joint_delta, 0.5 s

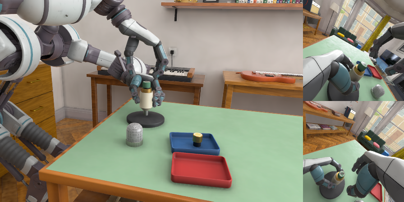R joints -13 112 69 127 84 -69 49, 647 -249 189, 0 0 -100, 98 21 0, 54, tips 21 20 153, 30 95 154, 5 95 154. L joints 104 30 -78 129 15 -63 137, 648 -202 80, 16 -88 -44, -99 -17 -1, 39, tips 23 -29 153, 31 -88 155, 7 -89 154. Torso joints 268. Camera 780 -1011 323, -13 95 -29, 99 15 3

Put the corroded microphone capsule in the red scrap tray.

R471554494529434491649499t500499500i500500500m500500500 L497500498499501499502485t499465488i499527492m499516496
